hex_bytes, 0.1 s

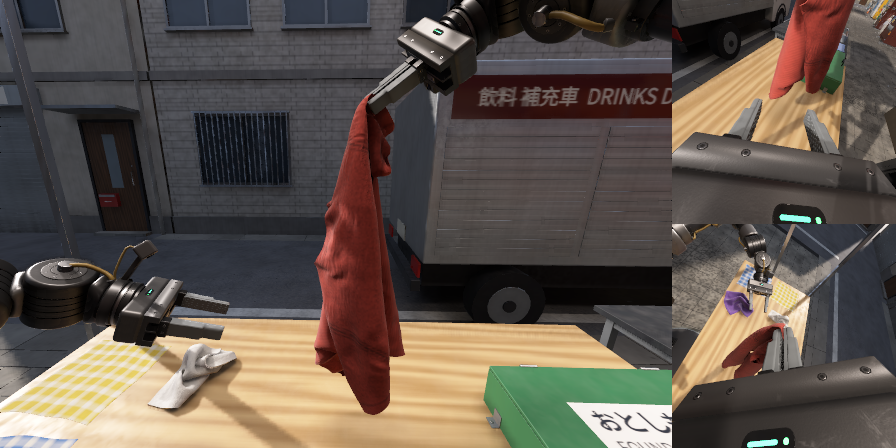R 58 -85 399, -80 59 11, -31 -57 76, 3. L -198 256 369, 89 38 26, 28 0 -96, 59. Base. Head 0 14. Camera 1381, 0 24 97, 100 0 0

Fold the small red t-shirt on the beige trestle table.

8087FA8098247EF745F41800800800800800800758800800800800800
